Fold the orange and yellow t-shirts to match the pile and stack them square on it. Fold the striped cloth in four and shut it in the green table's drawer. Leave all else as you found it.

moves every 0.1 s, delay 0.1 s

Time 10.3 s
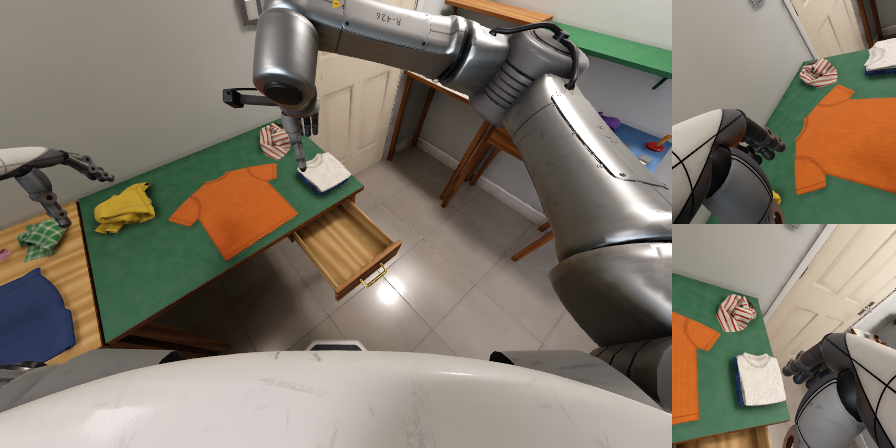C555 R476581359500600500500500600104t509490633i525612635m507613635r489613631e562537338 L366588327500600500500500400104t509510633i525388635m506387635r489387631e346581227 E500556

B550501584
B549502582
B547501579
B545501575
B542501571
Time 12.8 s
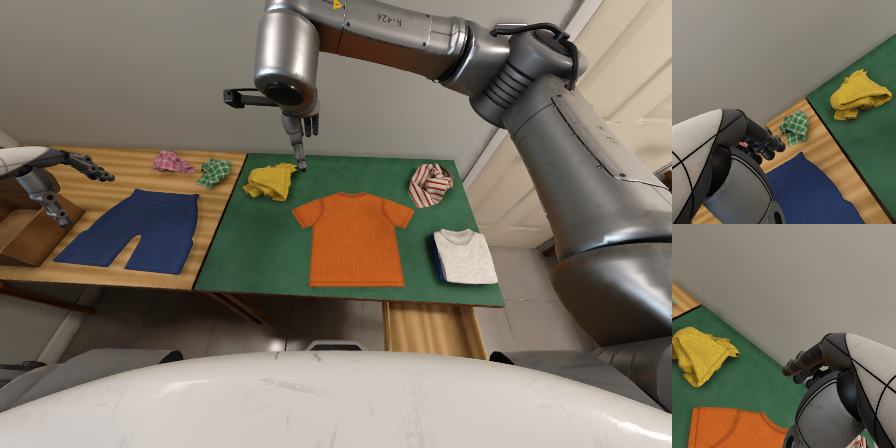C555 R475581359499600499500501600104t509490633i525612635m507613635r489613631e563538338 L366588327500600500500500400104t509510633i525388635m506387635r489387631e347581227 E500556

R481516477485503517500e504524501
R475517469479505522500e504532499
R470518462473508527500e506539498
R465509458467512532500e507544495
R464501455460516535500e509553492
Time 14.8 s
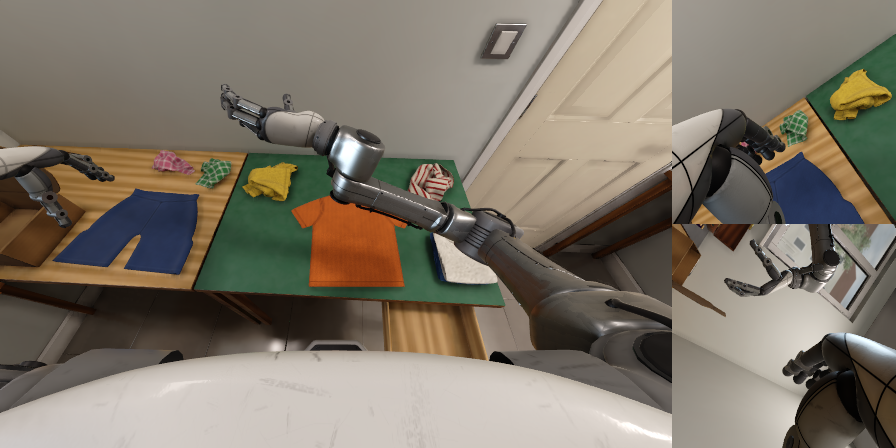C555 R457563366446497584421468448104t509490633i525612635m506613635r489613631e579606313 L366588327500600500500500400104t509510633i525388635m506387635r489387631e346581228 E500556

R507584469446504486500e508502495
R510581456450503483500e507500497
R514575447455501480500e506499498
R518567442461500479500e506498499
R522556441466499479500e505498500
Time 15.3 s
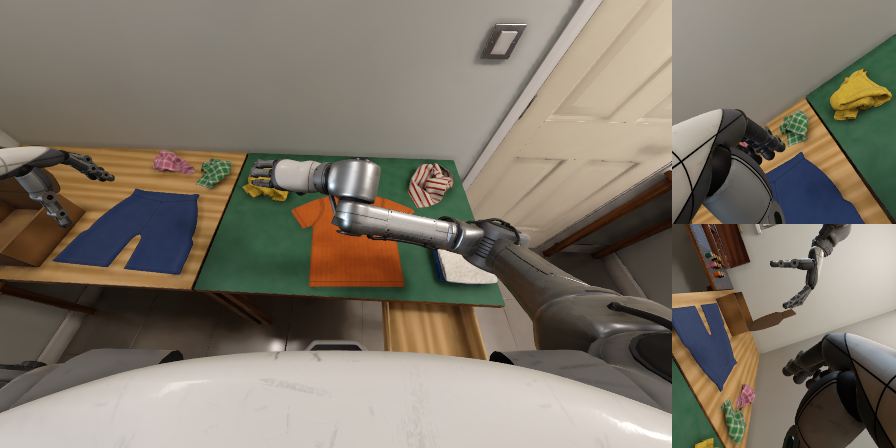C555 R461608349462576553409460491104t509490633i525612635m506613635r489613631e584609309 L366588327500600500500500400104t509510633i525388635m506387635r489387631e346581228 E500556

R524545444471498480500e504498500
R524535449476497481500e503497501
R522526457481497484500e502497502
R519518466486497487500e501497502
R515511476490498491500e501498501
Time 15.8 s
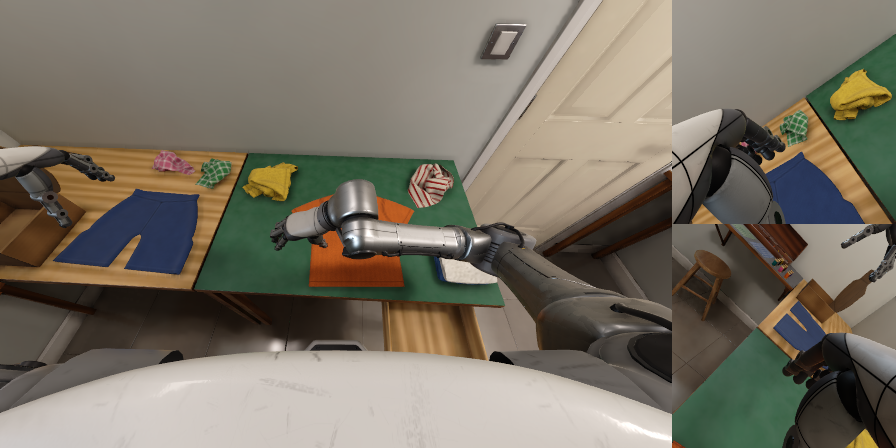C555 R473632320491599510400491501104t509490633i525612635m506613635r489613631e586609308 L366588327500600500500500400104t509510633i525388635m506387635r489387631e346581228 E500556

R509505486494499494500
hold
hold
hold
R501499499
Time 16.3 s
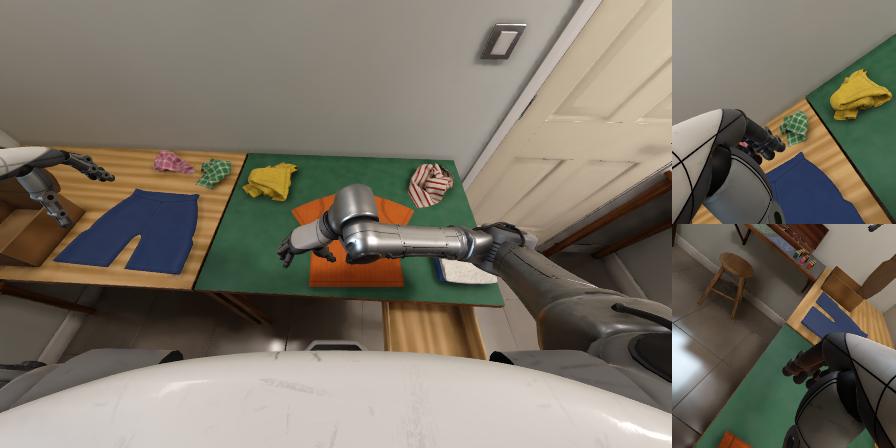C555 R478635313500600500400500500104t509490633i525612635m506613635r489613631e587609308 L366588327500600500500500400104t509510633i525388635m506387635r489387631e346581228 E500556

Rt500501500i500498500m500498500r500498500 L503499499t500498500i500502500m500502500r500502500
Rt501505501i500495501m500495500r500495500 L510500505500503500500t501495501i500505501m500505500r500505500
Rt501508500i500493500m500492500r500492500 L517500512500505500500t501492500i500508500m500508500r500508500
Rt502510500i500491500m500490500r500490500 L523501517501507500500t501491500i500509500m500510500r500510500
R501500500t502510500i500490500m500489500r500490500 L526503518501508500500t502490500i500509500m500510500r500510500
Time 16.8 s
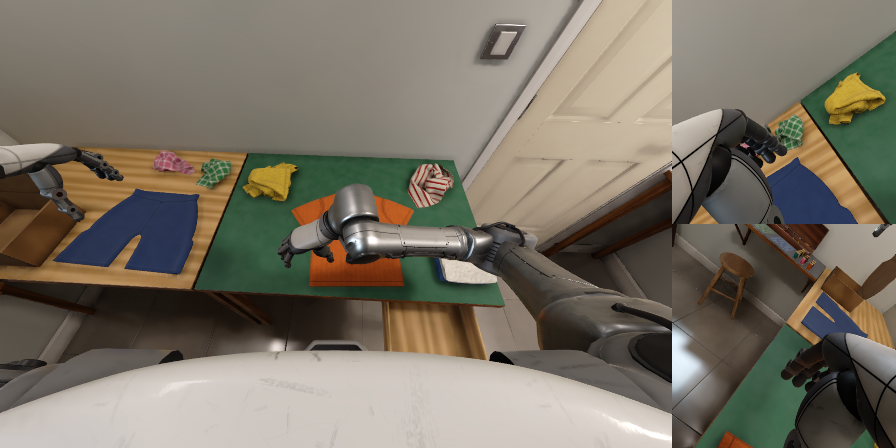C555 R478635313500600500400500499092t510497634i525605636m506606635r489606631e587609308 L370589331500600499495499400091t510503634i525396636m506394635r489394631e346580231 E500556

R501500499t502510500i500490500m500489500r500490500 L528504519501510499500t502490500i500509500m500511500r500510500
Rt502510500i500490500m500490500r500490500 L529505520501510499500t502490500i500510500m500511500r500510500
R501501498t502510500i500490500m500490500r500489500 L531506522501510499500t502490500i500511500m500511500r500511500
Rt502510500i500490500m500490500r500489500 L532508522501511499500t502490500i500511500m500510500r500511500
R501502499t500500501i500498500m500497500r500494500 L533509523502512499500t500500501i500502500m500501500r500506500
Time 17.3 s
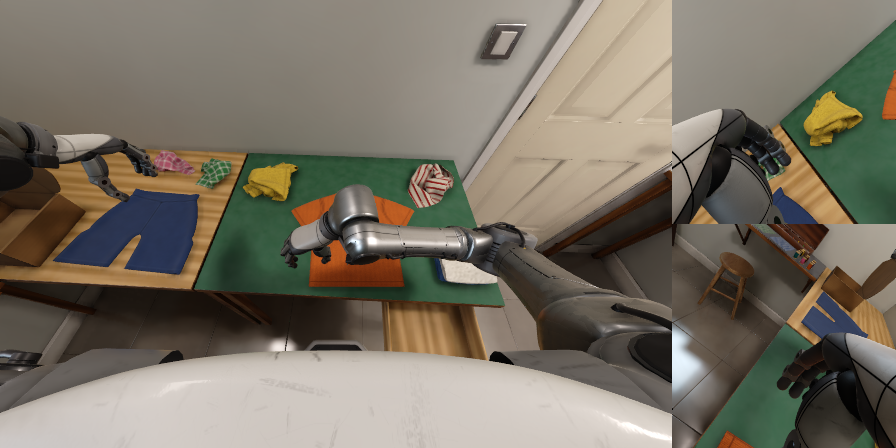C555 R478636313500600500400500499059t512513634i525588636m506588635r489589631e587609308 L384592342500600500478500402058t512487634i525412636m506412635r489411631e345577242 E500556

R501502499t500509499i500495499m500498499r500495500 L534511523502513499500t500491499i500505499m500503499r500505500
R501502499t500499500i500498500m500498500r500499500 L535512523502513499500t500501500i500502500m500502500r500501500e510513534
R501502499t500503500i500495500m500495500r500497500 L536514523502513499500t500497500i500505500m500505500r500503500
R501503499t500502500 L536516523502513499500t500499500i500501500m500500501
R501504498t501514498i500493499 L536517522501514499500t501482497i499508499m500503499
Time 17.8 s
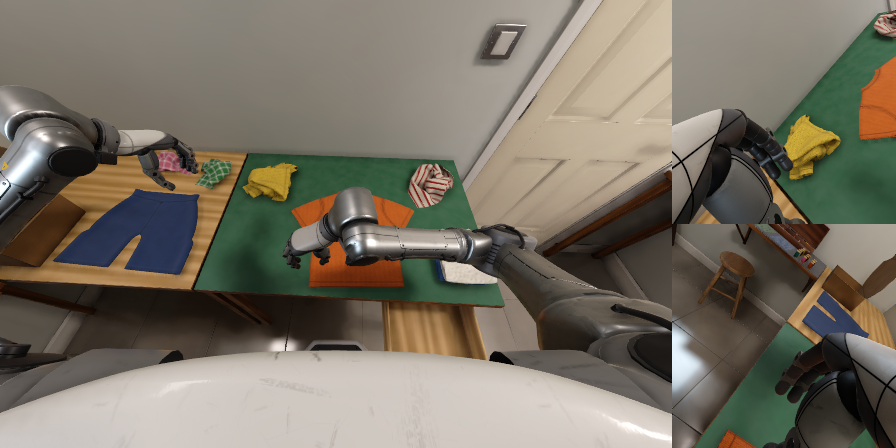C555 R478637313500600500400500499048t513518634i525582635m506582635r489582631e587610307 L401599354501600501457502410048t513482634i525419635m506418635r489418631e348580258 E500556

R501504498t500501500i500499500 L535519522501514499500t500499500i500501500m500501500
R501505499t499500500i500499500 L535520521502514499500t500499500i500501500m500502500
R501505499t499496501i500503500 L535522519502515499500t499506501i501497500
R501505499 L534522518502515499500
R501505499i500501500 L533524517502515499500
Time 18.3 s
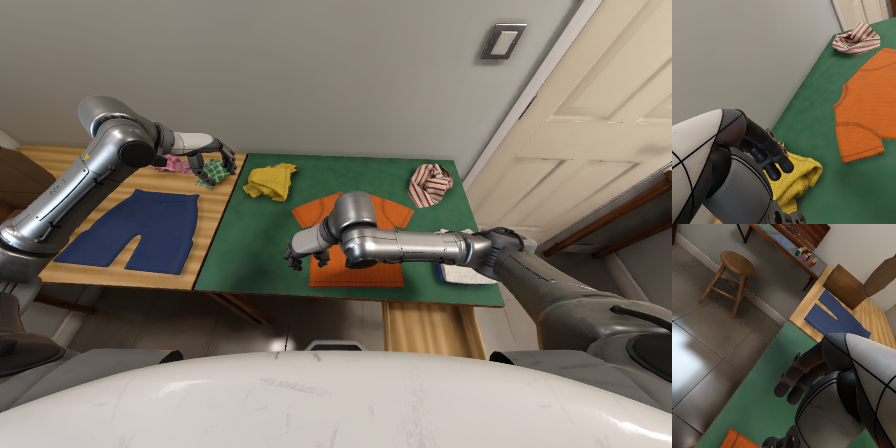C555 R478640313500600500400500499042t514522634i525580635m506581635r489581631e587611305 L418610365503600502436503423041t514477634i525420635m506419635r489419631e356588274 E500556

R501506499 L532524515501514499500
R501507499 L531525514501514499500
R501507499 L529525513502514499500
R501507499 L528525510502514499500
R501507498501500501500 L527525508501514499500
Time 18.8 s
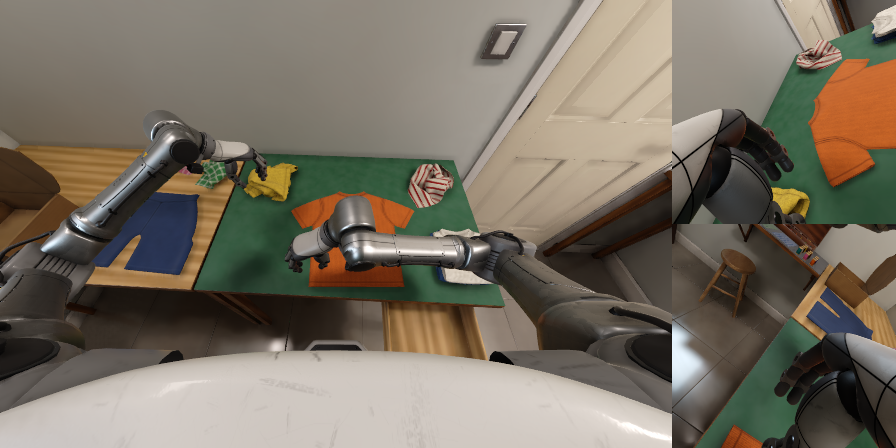C555 R478644313500600500400500499043t514521634i525580635m506581635r489581631e587612304 L433623373505600502419505442043t514478634i525420635m506420635r489419631e366595285 E500556

R501508498 L526524507501514499500
R502508499 L525525506501513499500
R501508499 L523524505502511500500
R501508499 L521525504501508500500
R500510499 L519526503501506500500
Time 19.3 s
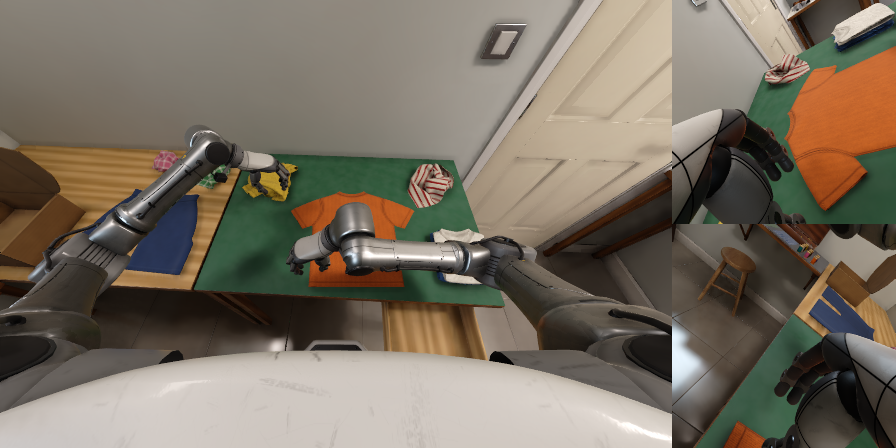C555 R478648312500600501400500499043t514521634i525580635m506581635r489581631e588614301 L446636377506600502408507462043t514478634i525420635m506420635r489419631e375600293 E500556

R501513499 L518527502500505500500
R501514499 L516527502501504500500
R501514499 L515527501501504500500
R501514499 L513527500501503500500
R501513499 L512525500500503500500
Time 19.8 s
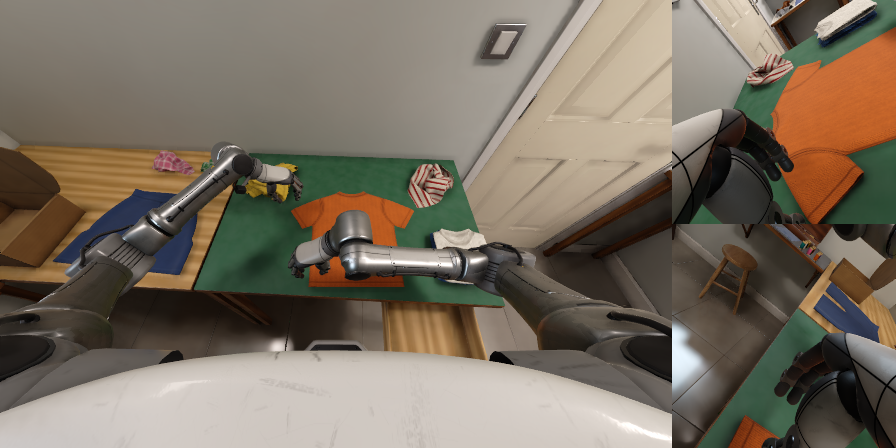C555 R478655313500600500400500499043t514521634i525580635m506581635r489581631e588616299 L454651378507600502405507470043t514478634i525420635m506420635r489419631e383605296 E500556

R500512499 L511522500500503500500
R500510499 L509519499
R501506499 L506512498501501500500
hold
hold
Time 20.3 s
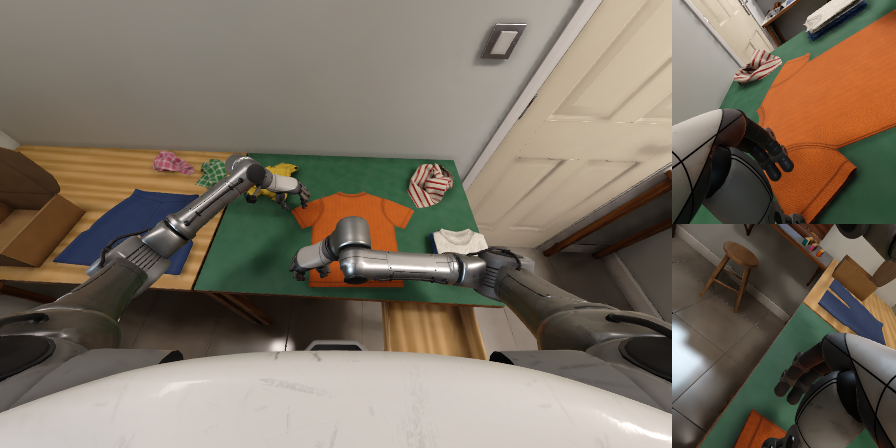C555 R478660313500600501400500499043t514521634i525580635m506581635r489581631e588618296 L458660378507600502404507473043t514478634i525420635m506420635r489419631e388609297 E500556

hold
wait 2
L500498499
hold
R500498498
L501498499
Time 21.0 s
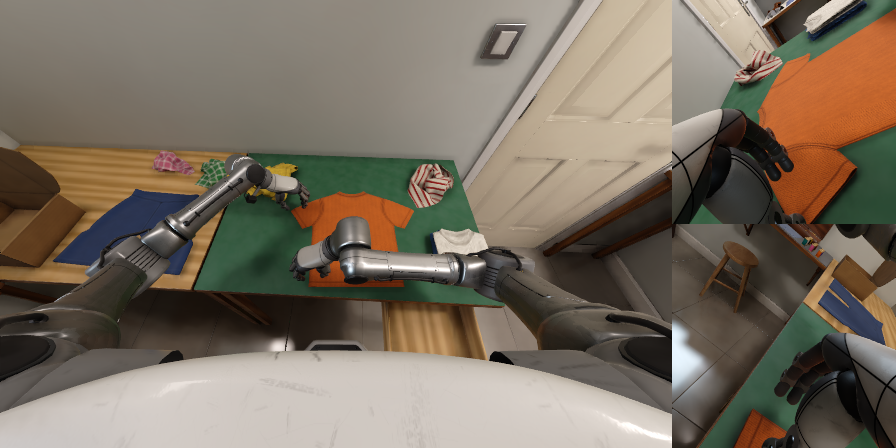C555 R478660313500600501400500499043t514521634i525580635m506581635r489581631e588618296 L458660378507600502404507473043t514478634i525420635m506420635r489419631e388609297 E500556

R501499499
hold
R501501499 L500501499
R500503499 L500503499
R500505499 L501505498
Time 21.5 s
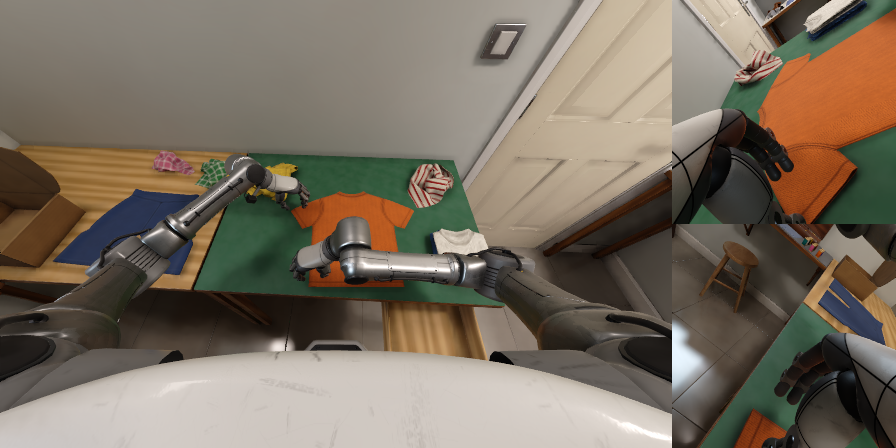C555 R478660312500600501400500499043t514521634i525580635m506581635r489581631e588618296 L458660379507600502404507473043t514478634i525420635m506420635r489419631e388609297 E500556

R500505499 L501505499
R501505499 L501505499
R501505499 L501505499
R501506499 L501505498
R500506499 L500505499
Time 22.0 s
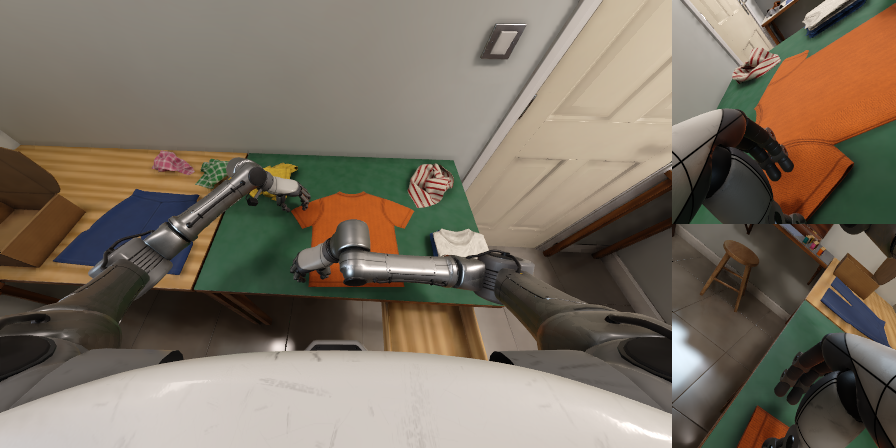C555 R478663312500600500400500499043t514521634i525580635m506581635r489581631e588619295 L458663378507600502404507473043t514478634i525420635m506420635r489419631e389610296 E500556

R500505499 L500505499
R500505499 L501505499
R501505499 L501505499
R501505499 L500505499
R501505499 L500505499
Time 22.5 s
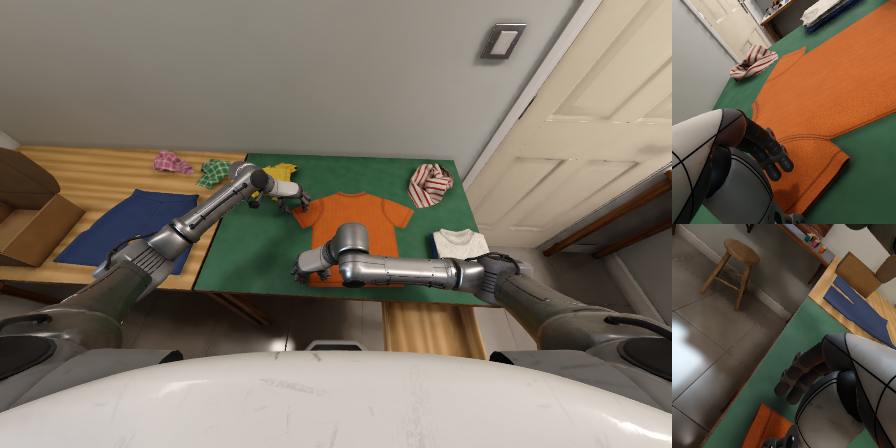C555 R478666312500600501400500499043t514521634i525580635m506581635r489581631e588620294 L458666378507600502404507473043t514478634i525420635m506420635r489419631e390611296 E500556

R500506499 L500505499
R500506499 L501505499
R500506499 L501505499
R501505499 L501505499
R501499499 L501499499
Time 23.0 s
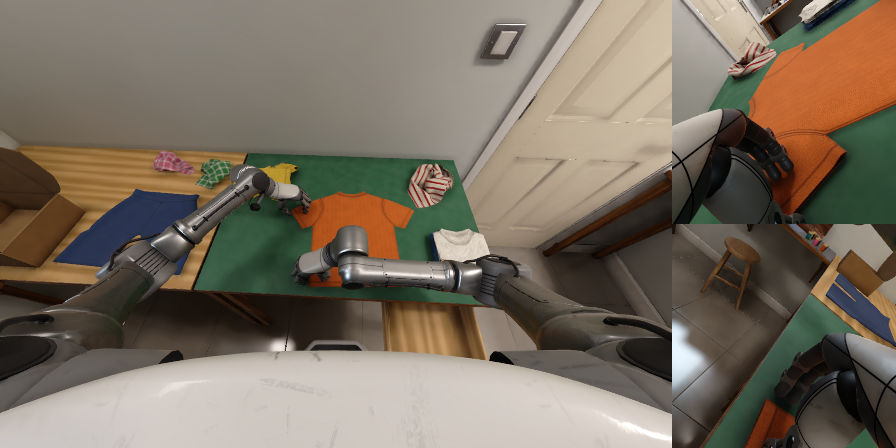C555 R478669313500600501400500499043t514521634i525580635m506581635r489581631e587621293 L458669379507600502404507473043t514478634i525420635m506420635r489419631e391612296 E500556

L500499499
hold
hold
hold
hold
hold
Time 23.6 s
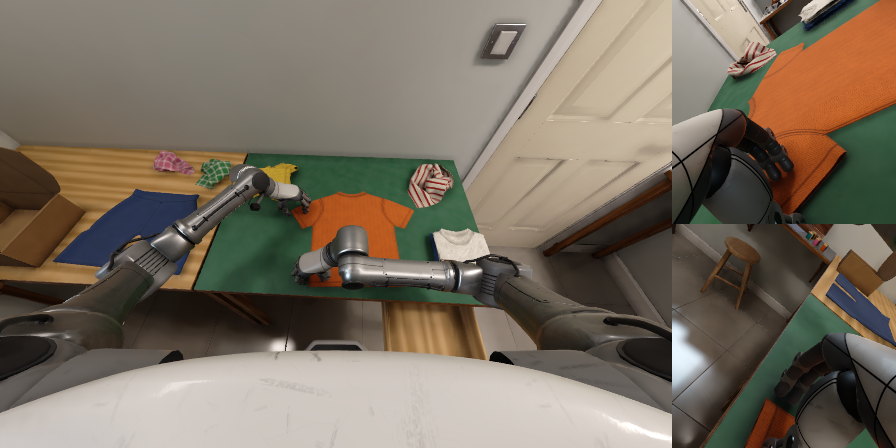C555 R478669313500600501400500499043t514521634i525580635m506581635r489581631e587621293 L458669379507600502404507473042t514478634i525420635m506420635r489419631e391612296 E500556

R500500499 Lt500501500
R500501499 L501501499t500501501
Rt500499500 L501502499t500502501
R501502499 L500503499
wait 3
L500502499
hold
hold
L500502499500501500500t500503500
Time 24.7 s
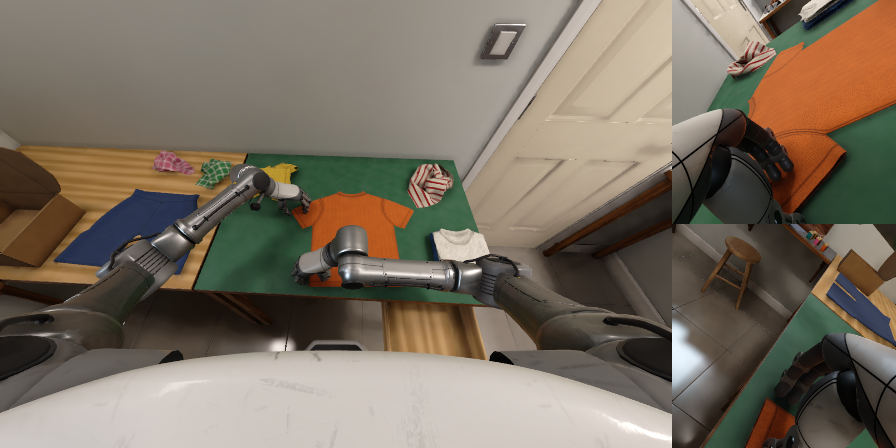C555 R478669313500600501400500499043t514521634i525580635m506581635r489581631e587621294 L458669379506600502404507473042t514478634i525420635m506420635r489419631e391612296 E500556

R500502499500500499500 L501503499499501502500
R500502499500500498500 L501503499499500503500
R500502499499500498500 L501502499499500504500
R500502499499500498500 L501501499499500503500
Lt499504500
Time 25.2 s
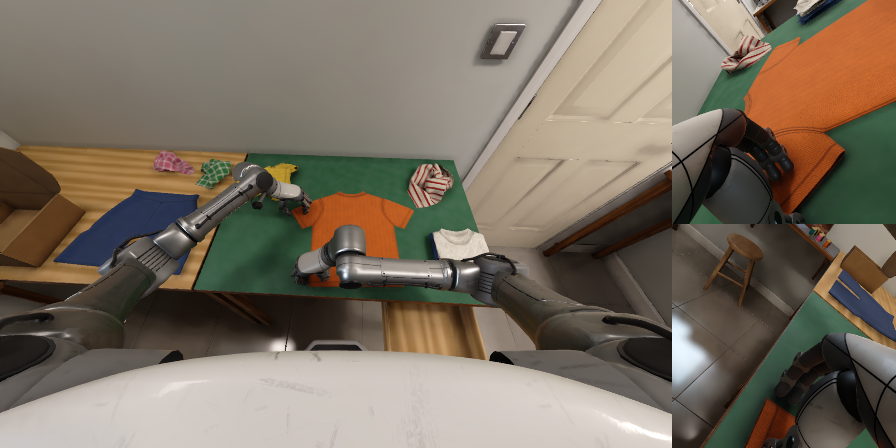C555 R477669313502600500400502499043t514521634i525580635m506581635r489581631e586621294 L458669379501600501404501474043t514479634i525420635m506420635r489419631e392611298 E500556

L500501499500500501500i500500501
Ri500501501m500500501 Lt500499500
Ri501501501
Rt500501501 L500502499t500497500i499500500
hold
Rt500501500i501502500 Lt500499500
hold
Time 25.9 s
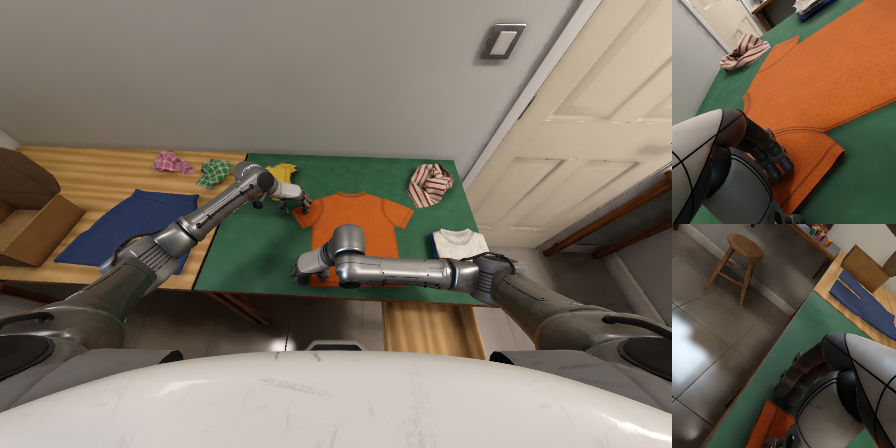C555 R477669313503600500400503499043t514521635i525580635m506580635r489581631e586621295 L458669379501600501404501473043t514479634i525420635m506420635r489419631e392611298 E500556

R502502499t501505499i500498500m500497500r500497500 L501502499t500498500i500502500m500502500r500503500
R503502499t501506500i499495500m500495500r500495500 L502502499t501495500i500505500m500505500r500505500
R504502500m500495500r500495500 L503501499r500505500
R505502500t501504500i500494500m500495500r500495500 L503501500t501495500i500505500m500504500r500505500
R505501500t501505500i500495500m500495500r500495500 L503502500t501496500i500505500m500504500r500505500
R505501499t501504500i500495500m500495500r500495500 L503502500t501496500i500505500m500504500r500505500
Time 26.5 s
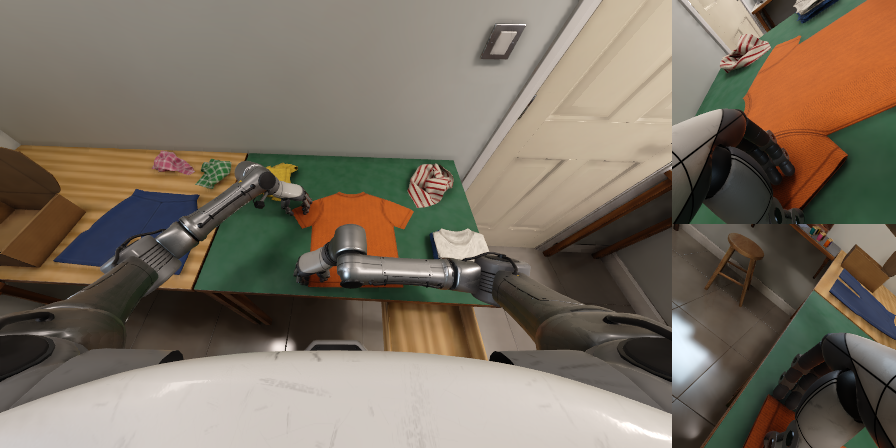C555 R479669313503600500400503499031t515528634i525576636m506574635r489574631e587620295 L459669379501600500404501473032t515473634i525425635m506425635r489426631e393611298 E500556

R505502499t501504500i500494500m500495500r500495500 L503502500t501496500i500505500m500504500r500505500
R504502499t501504500i500494500m500495500r500495500 L503501500t501496500i500505500m500504500r500505500
R505502500t501504500i500494500m500495500r500495500 L503502499t501496500i500505500m500504501r500505500
R505502500t501504500i500493500m500495500r500495500 L503502500t501496500i500505500m500504501r500505500
R505502500t501504500i500493500m500495500r500495500 L503502500t501496500i500505500m500504500r500505500
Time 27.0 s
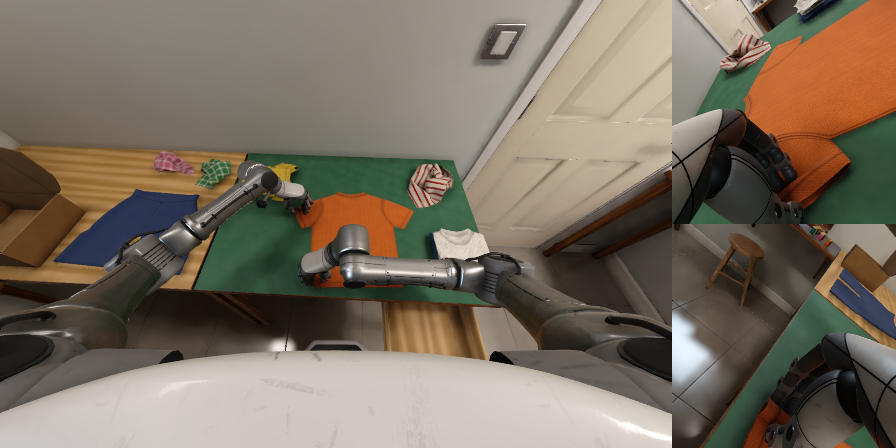C555 R480669313503600500400503499016t516534634i525568636m506565636r489566631e588620294 L461669380501600500404501473018t516467634i525433635m506432635r489434631e394611299 E500556

R505503499t501504500i500493499m500495499r500495500 L503502500t501496500i500505500m500505500r500505500
R505503499t501504500i500493499m500494500r500495500 L502502499t501496500i500505500m500505500r500505500
Rt501504500i500493499m500495500r500495500 L501502499t501496500i500505500m500504500r500505500
R501502499m500495500r500495500 Lt501496500i500505500m500505500r500505500
Rt500503501i499495500m500494500r500494500 L500502499t501495500i500505500m500505500r500505500
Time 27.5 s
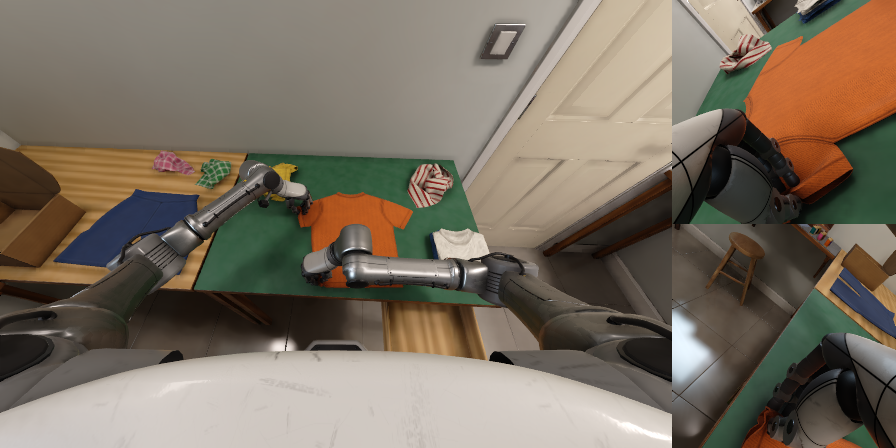C555 R482669313503600500400503499002t517541634i526558636m506558636r489558632e589620294 L462669380501600500404501473006t517461634i525440636m506439635r489442632e395611300 E500556

R501502499t501504500i499494499m500494499r500494500 Lt501495500i500506500m500505500r500506500
Rt500501500i499493499m500494499 Lt501495500i500506499m500505500
Rt501513496i498492497m500494497 Lt501494500i500506499m500505500
Rt503527489i496485494m499490495 Lt501495499i499503499m500501499
R501502499t505540480i494478489m499487492 Lt502480493i497511496m500506497
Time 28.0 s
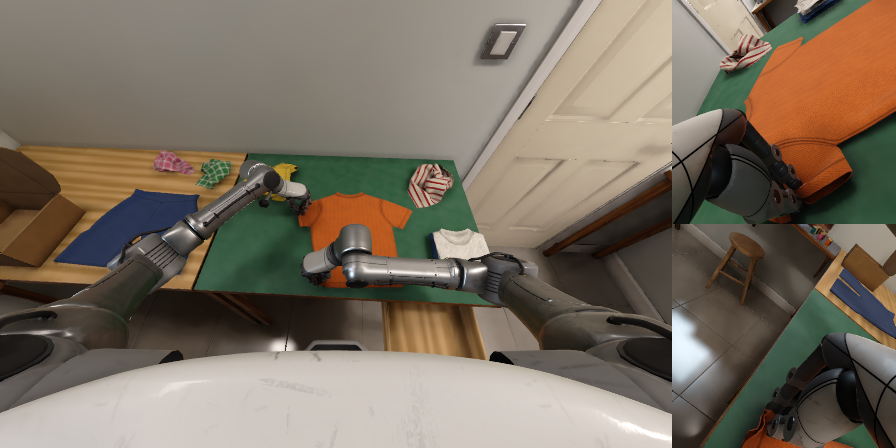C555 R482669313503600500400503499000t517540635i525556636m506555637r489551632e589620294 L462669380501600501404501473000t517460636i526446636m506444636r489449632e395611300 E500556

Rt505540479 Lt504465484i495519491m499511494
Rt505540480 Lt506457478i493523488m499514493
Rt505540480i494478489 Lt506458478
Rt505540480i494477489m496486493 Lt506459478
Rt505540480 Lt506459479m497512494
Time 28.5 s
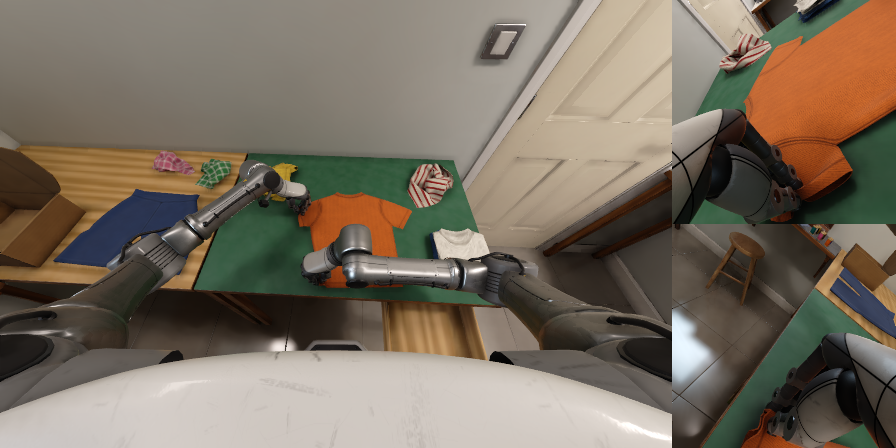C555 R482669313503600500400503499000t517541635i525555636m509555637r489551632e590620294 L462669380500600501404500473000t517458635i526446636m508445635r489449632e395611300 E500556

R501502499t505540480 Lt506459479
Rt505541479 Lt506459479i492523489
Rt505541479 Lt506459479
Rt505541479 L501501499t506459479
R502500499500500501500t505541479 L502496499499501501500t506459479
R503498499500500502500t505541479 L503491499499502502500t506459479
R503496499500500503500t505541479 L506485499499503503500t506459479
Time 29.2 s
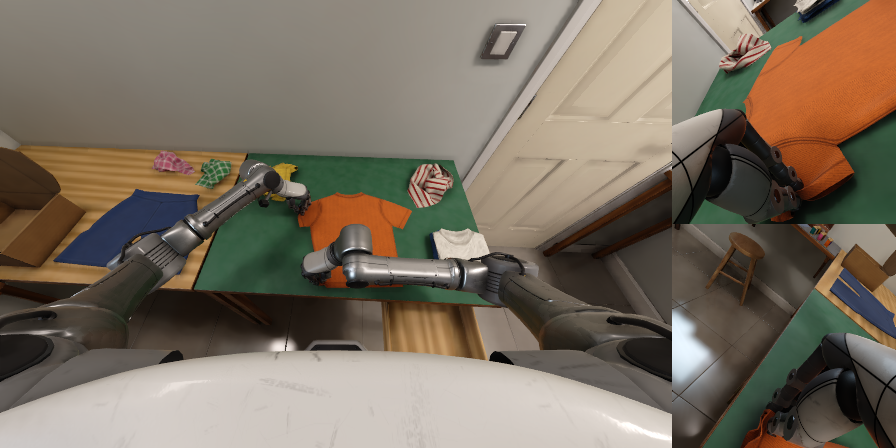C555 R482669313502600500400502499000t517541635i525555636m509555637r489551632e591619293 L462668380499600500403499474000t517458635i526447635m508445636r489449632e395610301 E500556

R503494499500500503500t505541479 L507482499499504504500t506459478m497513493
R504493499500500504500t505541479 L509481499499505504500t506459478
R504492499500500504500t505541479m496485492 L510481499499505504500t506459479
R505492499500500504500t505541479 L514481499499504504500t506459479
R506492500500500505500t505540479 L516481499499504504500t505459479
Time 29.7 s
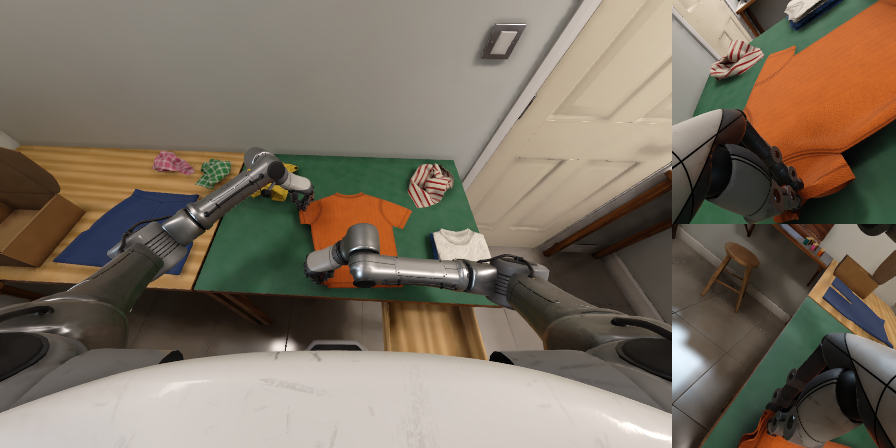C555 R483666312497600500400497499000t517542635i525555636m508555637r489551632e594619292 L465661380494600498402493481000t517457635i527447635m506446635r489449632e396606305 E500556

R507493500500500505500t505540479 L520482499499505504500t505460479
R507493499500500505500t505540479 L523483499500505504500t505460479
R508494498500500504500t505540479 L525485500500504504500t505460479
R508494499500500505500t505540479 L525487499499504505500t505460479
R509495500500500505500t505540479 L527487499499505505500t505460479
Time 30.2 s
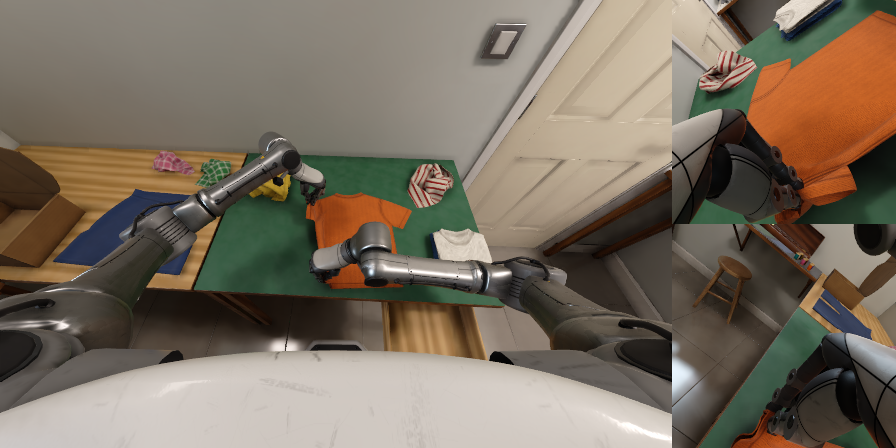C555 R486663312489599500401489499000t517542635i525556636m506553636r489551632e600617289 L475653380486599498402486488000t517457635i527447636m506446635r489449632e403602312 E500556

R509495499500500505500t505540479 L528489499500505504500t505460479
R509495499500500504500t505540479 L529492499500505504500t505460479
R509496499500500504500t505540479 L529495499500505504500t505460479
R510498499500500505500t505540479 L530497499500505504500t505460479
R509499499500500505500t505540479 L530500499500505504500t505460479
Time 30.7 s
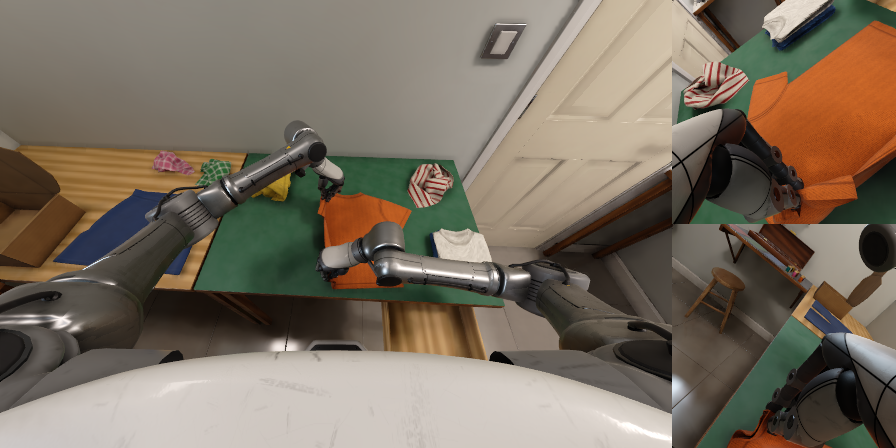C555 R490660313480598500402480499000t517542635i525556636m506553636r489551632e608614285 L490648380477597499403477498000t517457635i527447636m505446635r489449632e418597321 E500556

R509499499500500505500t505540479 L529501498501505504500t505460479
R508499499500500505500t505540479 L528502499501504504500t505460479
R509500499500500505500t505540479 L527504498501504505500t505460479
R508501499500500505500t505540479 L526507498501505505500t505460479
R507503499499500505500t505540479 L523510498501505504500t505460479
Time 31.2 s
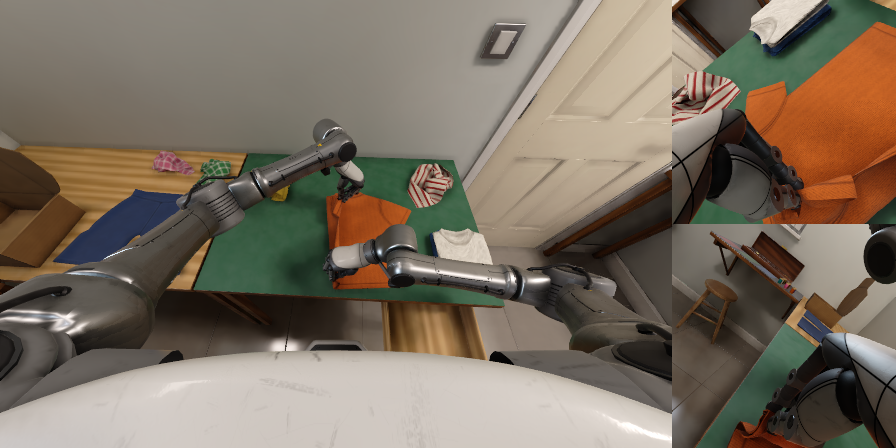C555 R494660313472596500404472499000t517542635i525556636m506553636r489551632e613611283 L503649380470596501405470505000t517456635i527446636m505446635r489449632e430594325 E500556

R506503499499500505500t505540479 L520513499501505504500t505460479
R505504499500500504500t505540479 L516514499501505504500t505460479
R504504499500500504500t505540479 L513514498501505504500t505460479
R502505499500500505500t505540479 L509515498501505504500t505460479
R502505499500500505500t505540479 L507515499501504503500t505460479
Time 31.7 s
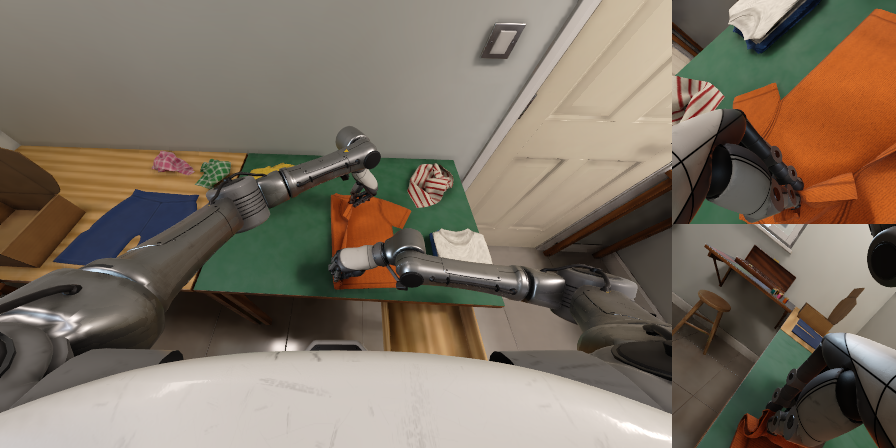C555 R497662313464593500407464499000t517542635i525556636m506553636r489551632e617608281 L513656380463593505408463513000t517456635i527446636m505446635r489449632e444592325 E500556

R501505499500500504500t505540479 L505515498501504503500t505460479
R501504499500500503500t505540479 L503513498501503503500t505460479
R500502499t505540479 L501508498501502502500t505460479
Rt505540479 Lt505460479
Rt505540479 Lt505460479
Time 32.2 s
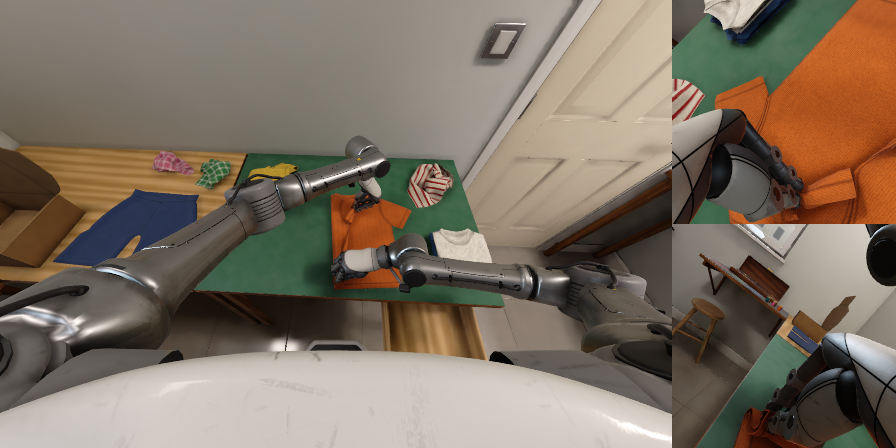C555 R498664313458591499409458499000t517542635i525556636m506553636r489551632e619606281 L515663380458590508411457518000t517456635i527446636m505446636r489449632e452592324 E500556

Rt505540479 Lt505460479
Rt505540479 L499499499t505460479
Rt505540479 Lt505460479
R498499498t505540479 Lt505461479
Rt505540479 Lt505461479
